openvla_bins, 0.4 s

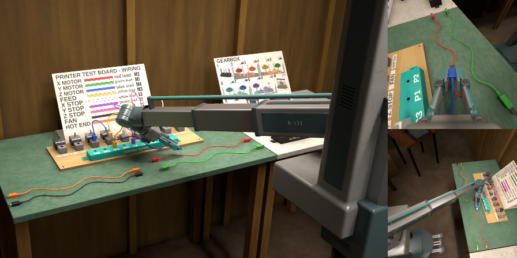R -81 62 1955, 76 49 44, 20 46 -86, 15. Base. Camera 1691, 4 -92 -40

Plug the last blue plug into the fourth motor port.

108 129 90 148 184 204 0 128 128 128
